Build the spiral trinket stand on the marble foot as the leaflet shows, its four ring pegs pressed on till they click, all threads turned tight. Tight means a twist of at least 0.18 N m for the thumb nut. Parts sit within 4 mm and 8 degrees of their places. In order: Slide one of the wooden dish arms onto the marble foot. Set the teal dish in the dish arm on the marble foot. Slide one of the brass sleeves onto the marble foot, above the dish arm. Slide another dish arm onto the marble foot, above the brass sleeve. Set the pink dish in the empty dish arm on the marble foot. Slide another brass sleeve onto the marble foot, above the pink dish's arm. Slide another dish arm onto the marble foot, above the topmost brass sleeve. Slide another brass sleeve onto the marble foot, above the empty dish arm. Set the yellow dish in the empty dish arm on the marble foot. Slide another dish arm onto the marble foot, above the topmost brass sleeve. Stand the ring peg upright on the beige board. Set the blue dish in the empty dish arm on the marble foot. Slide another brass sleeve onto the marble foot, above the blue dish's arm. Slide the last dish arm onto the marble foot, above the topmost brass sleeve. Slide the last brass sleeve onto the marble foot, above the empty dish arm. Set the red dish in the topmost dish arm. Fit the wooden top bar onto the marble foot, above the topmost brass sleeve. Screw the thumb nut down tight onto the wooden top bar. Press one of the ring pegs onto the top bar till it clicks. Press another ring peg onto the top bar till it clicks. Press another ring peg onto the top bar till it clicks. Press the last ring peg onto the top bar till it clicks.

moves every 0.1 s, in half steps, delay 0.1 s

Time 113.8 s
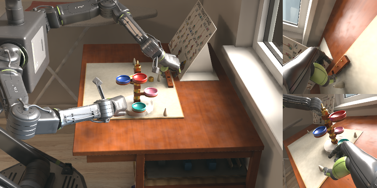C530 R474722618458558570586500551019t515523624i515571625m507543574r490540566l479539560e415681525 L539732700496588548400500492022t515479624i515427625m506456574r490460566l479461559e467659727

hold
hold
L498516502
L498532500t500496500i500504500
L498528500
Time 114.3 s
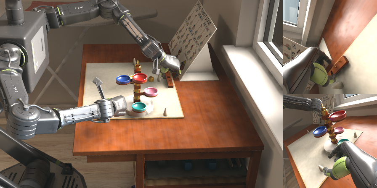C530 R474722618458558570586500551019t515523624i515571625m507543574r490540566l479539560e415681525 L539736700496588548400500492021t515478624i515428625m506456574r490460566l479461559e468661726

L500510500t500496500i500504500
Lt500496500i500504500
L498498502i500504500
Lt500497500i500504500
Lt500497500i500504500
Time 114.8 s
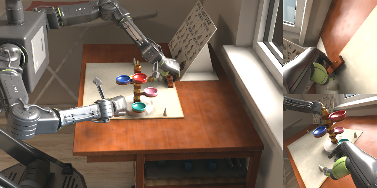C530 R474722618458558570586500551019t515523624i515571625m507543574r490540566l479539560e415681525 L539738700496588548400500492012t515473624i515434625m506456574r490460566l479461559e468662726

Lt500496500i500504500
Lt500501500i500501500
Lt501486496i502515495m500500499r500500499l500500499
L498496502t503471488i505529487m500500497r500500497l500500497
L498484502t505460481i507537480l501500497
L498470500t505462481m500500497r500500497
L498458500t505462481m500500497r500500497l501499498e496476502
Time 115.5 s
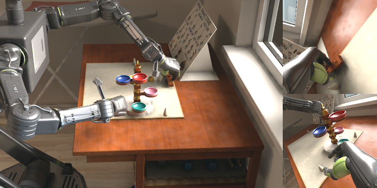C530 R474722618458558570586500551019t515523624i515571625m507543574r490540566l479539560e415681525 L540735700496588548400500492008t515469624i516437625m506456571r490460563l479461557e467660726

L498454500i507537480m500500497l501499498e496472500
L498466502m500500497r500500497l500500498
Lm500500497r500500497l500500498
hold
Lm500500497r500499497l500499498
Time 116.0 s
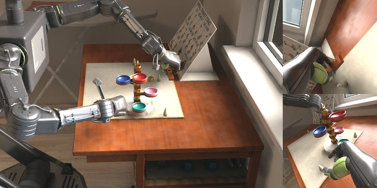C530 R474722618458558570586500551019t515523624i515571625m507543574r490540566l479539560e415681525 L539729700496588547400500492007t515469623i516437625m507456566r490460559l479460553e467656727

L498494500
L492470492500506500500
L481444483500516498500m500499498r500499499l500499499
L463424461500536498500
L444418440500554500500e469442537
L434416428502562500500r499499499e467442535
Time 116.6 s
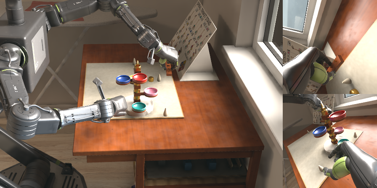C530 R474722618458558570586500551019t515523624i515571625m507543574r490540566l479539560e415681525 L535716693506588547401501511008t515469623i516437625m507455563r490458557l478459551e462647733

L430418424502566500500e467452535
L432420422500568500500e467458533
L430424424498568500500e469466529
L430424422498568500500e471470523
L428426422500568500500
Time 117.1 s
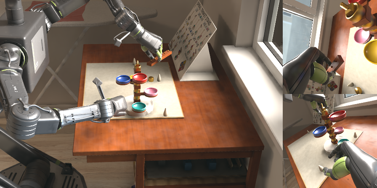C530 R474722618458558570586500551019t515523624i515571625m507543574r490540566l479539560e416681525 L518695672533587536425501566008t515469623i516437625m507455563r490458556l478458551e454636741

L427432418500568500500
L427438418498568500500
L432452424498562500500
L438468432498552500500e506496488
L450488442498534500500e509492478
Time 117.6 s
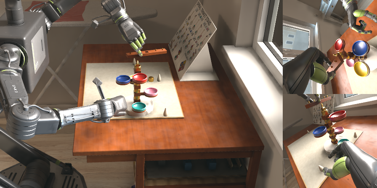C530 R474722618458558570586500551019t515523624i515571625m507543574r490540566l479539560e416681525 L498680649549587509479502598008t515469623i516437625m507455563r490458556l478458551e452633741

L463502453498514500500
L477506473
hold
hold
hold
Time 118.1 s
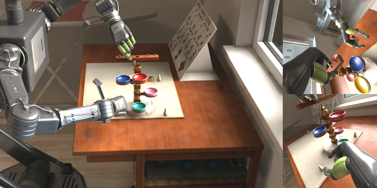C530 R474722618458558570586500551019t515523624i515571625m507543574r490540566l479539560e416681525 L493680641549587505485502599008t515469623i516437625m507455563r490458556l478458551e453631737

L498498504500502500500
L498500502
L498506502
L498514502502498498500
L498518502
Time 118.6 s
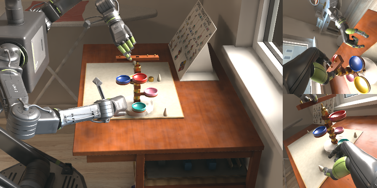C530 R474722618458558570586500551019t515523624i515571625m507543574r490540566l479539560e416681525 L493681642549587505486502599008t515469623i516437625m507455563r490458556l478458551e454632737

L500518500
L500518502
L498518502
L498512502
L498508502
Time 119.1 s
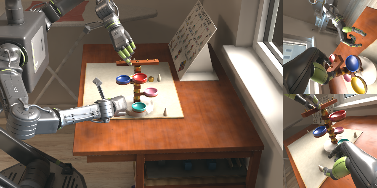C530 R474722618458558570586500551019t515523624i515571625m507543574r490540566l479539560e416681525 L494687642550587506485501599008t515469623i516437625m507455563r490458556l478458551e455634736

L498504502
R498496504498498498500 L498502502t503471488i505529487
R496482508490490492500 Lt501490497i502511497
R494468512478482485500 L498498504t500501500i500499500
R491460520465472473500 L498496504t500503500i500497500
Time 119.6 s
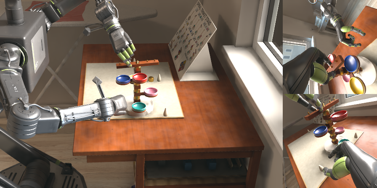C530 R473720619457563565583499555018t515523624i515571625m507543574r490540566l479539560e418678526 L493688641550587506485501599009t515470624i516436625m507455563r490458556l478458551e455634737

R487458526457464465500 L498494502t500504500i500495500
R485458528457460459500e543442523 L498486502t500509500i500492500m500501505r500500503l500501502e500502498
R481460527459460455500 L498476506t500507500i499493500m500502507r500501504l501502505e490488502
R479462527460460451500 L501470522498500504500t500504501i499497500m500502508r500502507l500501504e483488519
R479460527464460449500 L507470544498500508500m500500506r500500504
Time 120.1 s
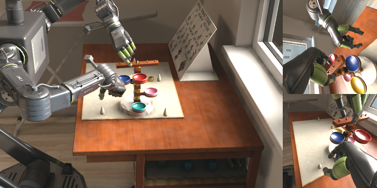C530 R470712623471593522560499580018t515523624i515571625m507543574r490540566l479539560e428664531 L494685642549587506486501599021t515478624i515427625m507457568r490458559l478460554e453633738

R479460527470460447500 L526486577498498514500m500499504r500500503l500500502
R481462527474460445500t500497500i500503500 L543504603499498518500i500501500r500500502
R481462527478460443500 L549526609497498522500m500500502r500500502
R483456529482460443500 L547542607497498522500r500500502l500500502e484556557
R489448530488460440500 L545556599499498520500r500500502e485552544
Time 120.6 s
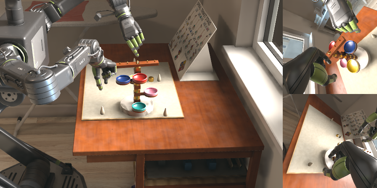C530 R467702629520598495526499597022t515521624i515573625m507543574r490540566l479539560e431654535 L502686665535594505484501599021t515478625i515428625m507457574r490459564l478460557e448645755

R497440534492460440500 L541566591499500520500t500506500i500494500l501500501e491554534
R517440533496460442500 L539578585499500520500t500518500i500482500r500501501l501500501e497554524
R537448533500464446500 L538584579497498520500t500529500i500472500e500550516
R543464525503472458500 L536590575497498520500t500529498i500473498l500501501
R534478515503482472500 L534592571499498520500
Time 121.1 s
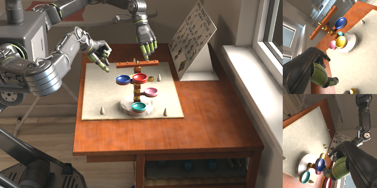C530 R474687638567574506491499600023t515521624i515574625m507543574r490540566l479539560e432651537 L513707689516599502482501598054t515500626i515405626m507457574r490460566l479460559e448659761

R518490505504490486500 L530592567499498520500
R504494500502496494500 L526588557499498518500t500502499
R498498498 L517574539498500512500l501500500e514534486
L509554522500500506500
L502528508
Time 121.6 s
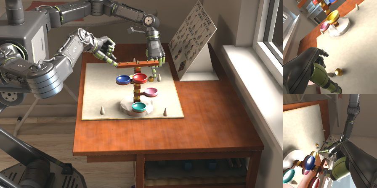C530 R478685640573567512484499599023t515521624i515574625m507543574r490540566l479539560e432653536 L519730704500600500482500598071t515512623i515395623m507457574r490460566l479461560e451670758

hold
hold
hold
hold
hold
R498500498
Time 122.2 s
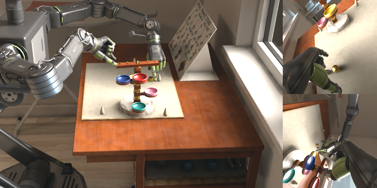C530 R478685640573567512484499599023t515521624i515574625m507543574r490540566l479539560e432653536 L519733705500600501481499598071t515512623i515395623m507457574r490460566l479461560e451670758

R498500496 L500496498
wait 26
Li501499500
Li503499500m499499509
Li505500501m498490531
Li507500501m499462547
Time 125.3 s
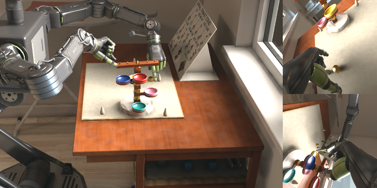C530 R478685639573567512484499599023t515521624i515574625m507543574r490540566l479539560e432653536 L519732704500600501481499598072t515512623i518394624m506456585r490460566l479461560e451670758

Li506500501m500446541
Lm501453521
Lm501470503
Lm501485499
hold
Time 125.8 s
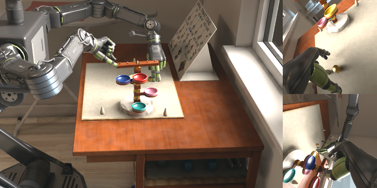C530 R478685639573567512484499599023t515521624i515574625m507543574r490540566l479539560e432653536 L519732704500600501481499598096t515512623i524394624m506397625r490460566l479461560e451670758

hold
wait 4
Lt500485502i500513501m500510500
Lt500482502i500515501m500512500
Lt500484501i500514500m500512500
Lt500489500i500511500m500512500
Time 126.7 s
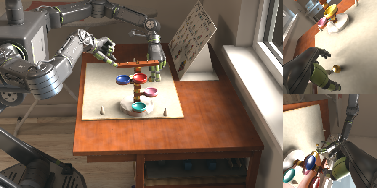C530 R478685639573567512484499599023t515521624i515574625m507543574r490540566l479539560e432653536 L519732704500600501481499598078t515498625i523407625m506403625r490460566l479461560e451670758

Lt500488500i500513500m500512500
Lt500486500i500513500m500512500
Li500511500m500512500
Lt500497500i500505500m500511500
Lt500498500i500503500m500505500
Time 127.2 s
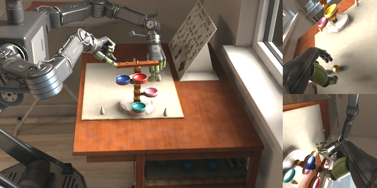C530 R478685639573567512484499599023t515521624i515574625m507543574r490540566l479539560e432653536 L519732704500600501481499598043t515481625i523425625m506421625r490460566l479461560e451670758

Lt500501500m500500499
Lt500494499i500504500m500501500r500500499l500500499
Lt500499500i500501500m500501500r501500500l501500500
Lt500493499i500503500m500505500r500500499l500500499
Lt500501500i500499500m500502500r500500501l500500501
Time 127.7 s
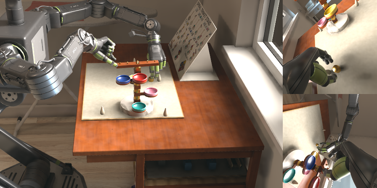C530 R478685639573567512484499599023t515521624i515574625m507543574r490540566l479539560e432653536 L519732704500600501481499598037t515479624i523428625m506425625r490460566l479461559e451670758

hold
hold
Lm500499500
hold
hold
Lr500500499
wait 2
L496498498
hold
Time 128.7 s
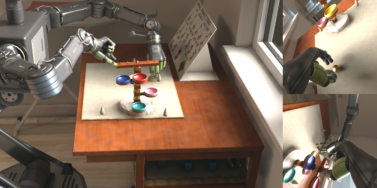C530 R478685639573567512484499599023t515521624i515574625m507543574r490540566l479539560e432653536 L519732704500600501481499598037t515479624i523427625m506427625r490460566l479461560e451670758

hold
hold
L496504498
L492522496
L488532496t500491500i500509500m500509500
L492522498t500489500i500512500m500511500
